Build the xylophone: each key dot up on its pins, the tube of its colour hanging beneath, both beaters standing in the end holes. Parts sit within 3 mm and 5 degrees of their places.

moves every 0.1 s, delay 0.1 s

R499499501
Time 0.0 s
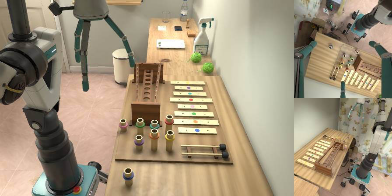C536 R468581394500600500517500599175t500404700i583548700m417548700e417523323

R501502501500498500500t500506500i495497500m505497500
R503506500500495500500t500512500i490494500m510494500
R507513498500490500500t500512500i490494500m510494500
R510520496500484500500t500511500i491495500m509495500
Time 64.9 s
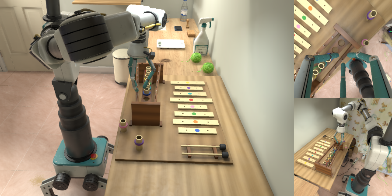C536 R490636453500600500400500494031t500478699i519511699m481511700e462553370

R463522446500539500500e436543453
R469530456500538500500e445549462
R476534467499534500500e458549471
R484534480499524501500e473538482
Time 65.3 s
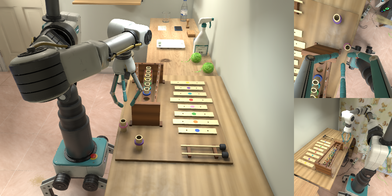C536 R480644437500600501406500533032t500477700i519511699m481511700e446564357

R492529490499514500500
R497518497499506500500
hold
hold
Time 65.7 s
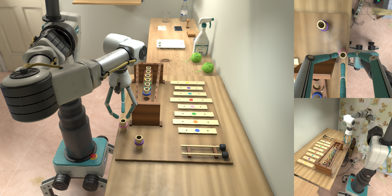C536 R477654433500600500413500549032t500477700i519511699m481511700e440573353

hold
hold
R499508501t500499500i501501500m499501500
R499517501500501500500
R499523501
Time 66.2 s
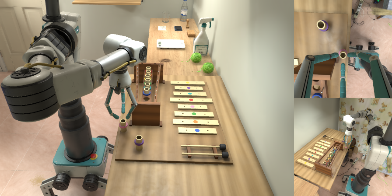C536 R477655433500600500413500549033t500477700i520512699m480512700e441574353

R500522501e500514498
R499515502e499512498
Re497509498
R499502501
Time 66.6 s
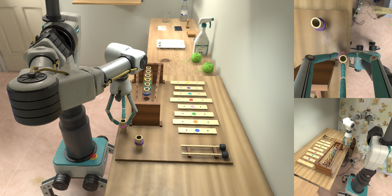C536 R477662433500600500413500550034t500477700i520512699m480512700e442576353

hold
hold
hold
Rt500506500i496497500m505497500
hold
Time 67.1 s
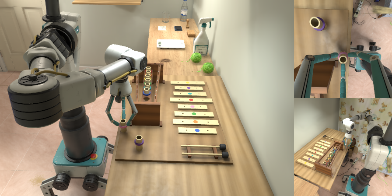C536 R477663433500600500413500550034t500477700i520512699m480512700e442577353

Rt500506500i496497500
Rt500504500i496498500m504497500
Rt500504498i495497498m505497498
Rt500509497i489494496m511493496
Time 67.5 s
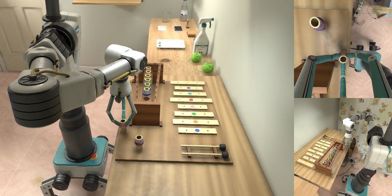C536 R477663433500600500413500550023t500483700i516509700m484509700e442577353

Rt500514495i483490493m517490493
Rm517490493
R499493502
R499484502
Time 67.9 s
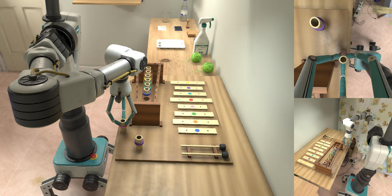C536 R477663433500600500413500550020t500485699i515509699m485508699e442577353

R500469502
R502453502
R505441505
R508435508e503477505
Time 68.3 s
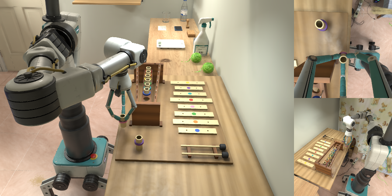C536 R477651433500600500413500550020t500485699i515509699m485508699e441574353

R515435514e513470510
R524439520e522464516
R534453528500499501500
R543473535
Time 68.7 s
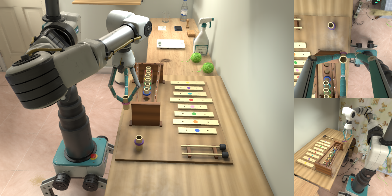C536 R484630438500600500413500550020t500485699i515509699m485508699e449561359

R545498537i485490494m517491494
R541522533501500500500
R529534524
R516535513e516508507
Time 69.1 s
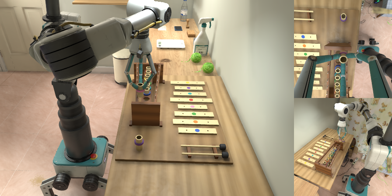C536 R498630450498600500413499549020t500485699i515509699m486509699e465557370

R506525506
R500513502
hold
hold
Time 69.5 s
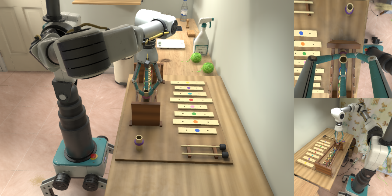C536 R501639452499600501413499549020t500485699i515508699m486509699e467558370

hold
R499501502499500501500
R499504502
R499508502
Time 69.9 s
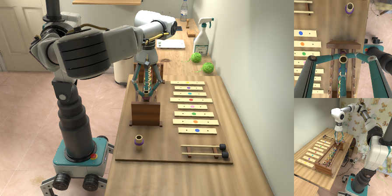C536 R501640452498600500413498549020t500485699i515508699m486509699e467558371

R499512502
R499517501
R499519501
R499514501
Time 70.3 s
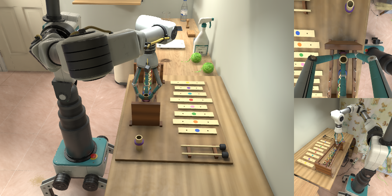C536 R501645452498600500413498549020t500485699i515508699m486509699e469560371

hold
R499502501
hold
Rt500512496i483491494
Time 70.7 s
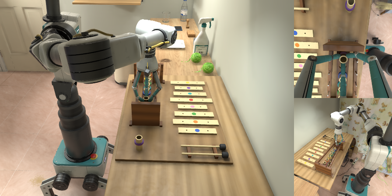C536 R501647452498600500413498549020t500485699i515508699m486509699e469561371

hold
R499498501t500506498i492495497m508495497
R499497501t500500501i500499500m501500500
R499492501t500499500i501500500m499501500
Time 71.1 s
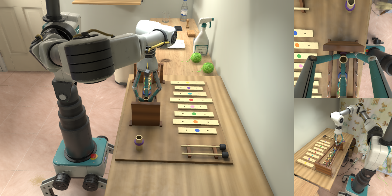C536 R501647452498600500413498549021t500484699i516509699m485509699e469561371

R499484501t500498500i501501500m499501500
R498477496500497500500t500498499i502501500m498501500
R497475487500491500500t500498500
R494481471500481500500t500498500
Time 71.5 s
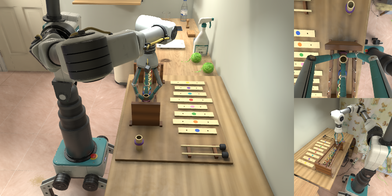C536 R501641450498600500411498546026t500481699i518510699m483510699e466560370

R492493454500471499500t500498500m499500500e456518468
R489506440500464499500t500498500m499500500
R488517432500460499500m499500500
R487523430499460499500
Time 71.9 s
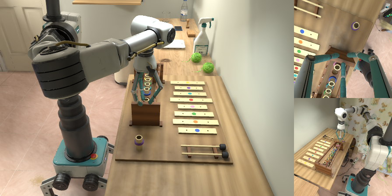C536 R498641432499600500400499510029t500479699i518510699m482511700e450568358

R488525432499461499500
R489523442499467499500i500501500
R491520458499477500500
R495514475499487500500
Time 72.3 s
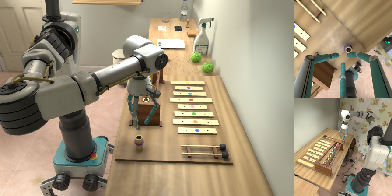C536 R495650410500600501404500470029t500479699i518511699m482511700e431582350

R497507489
hold
hold
hold
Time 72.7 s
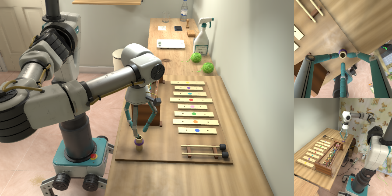C536 R494652407500600500406500466029t500479699i518511699m482511700e428584349

R500508502t500497500i502501500m497501500
R500517502500499500500
R500524501i502501500m498501500
R499523501
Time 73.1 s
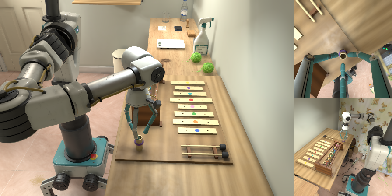C536 R495657407500600500406500465034t500476699i520512699m479512700e428584349

R499516501
hold
hold
hold
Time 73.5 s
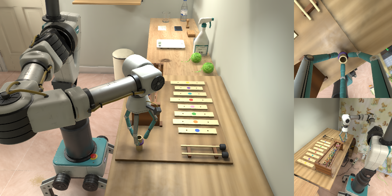C536 R495661407500600500406500465034t500476699i520512699m479512700e428585349

hold
Rt500504500i496497500m505498500
hold
Rt500504500m505497500
Rt500504500i496498500m504497500
Rt500504500i496498500
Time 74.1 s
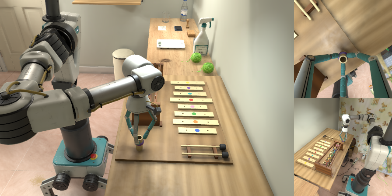C536 R495661407500600500406500465025t500480699i517509699m484509700e428585349

Rt500504500m501500500
Rt500503499i494497498m507496498
Rt500508497i488493495m514492495
Rt500512495i483489492m519488491
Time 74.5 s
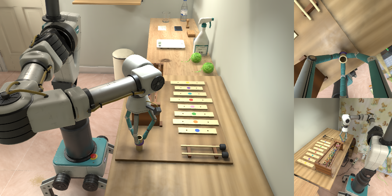C536 R495661407500600500406500465022t500482699i515509700m485509700e428585349

Ri483490493m518490492
R499493502m517490493
R499484502i483492494
R500470507
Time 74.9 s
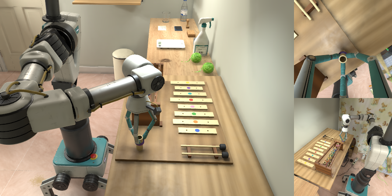C536 R495660407500600500406500465020t500483698i515508699m487508699e428585349

R501456515e510486503
R503447527e521476506
R504445538e531469510
R505449548e540465515
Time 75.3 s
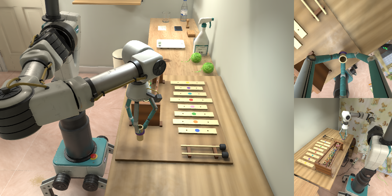C536 R495646413500600500406500465020t500483698i515508699m487508699e435578351

R506455555e545461521
R507460560
R506466563500501501500
R507475566
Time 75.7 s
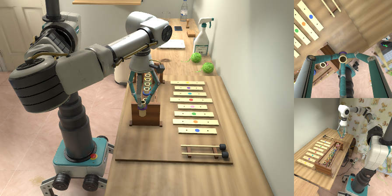C536 R498631432500600499406500465020t500483698i514508699m487508699e452563360

R508484568e549466540
R507499565
R505517557
R503529542
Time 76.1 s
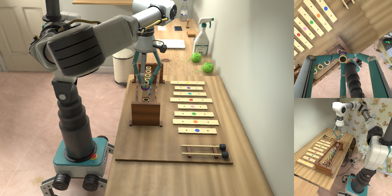C536 R500627454499600499406499466020t500483698i514508699m487508699e469553375

R502532524
R500524511
hold
hold
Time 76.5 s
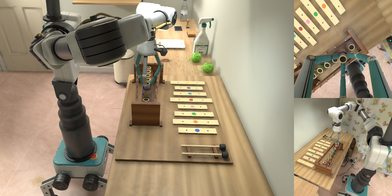C536 R501637462499600499406499466020t500483698i515508699m487508699e475555379

R499500501
hold
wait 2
R498501501499500500500
R498504501
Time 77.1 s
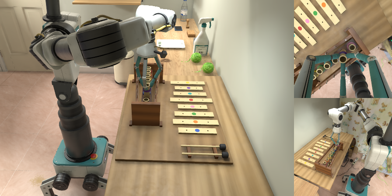C536 R501637462499600500406499466020t500483698i515508699m487508699e475555379

R498507501
R499510501
R499515500
R499520501e502506499
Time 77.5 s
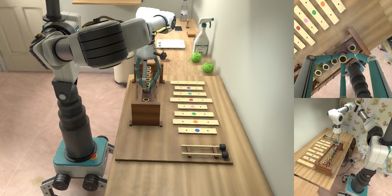C536 R501640462499600499406499466020t500483698i515508699m487508699e476556379

R499522501e503509499
R499520501e503508500
R498513501
hold
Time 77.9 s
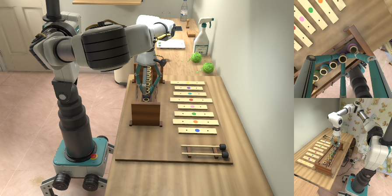C536 R501648462499600499406498466020t500483698i515508699m487508699e478558380

hold
R499499501
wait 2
R499498501t500506499i491495497m508495497
R499496501t500499500i500499500m501500500
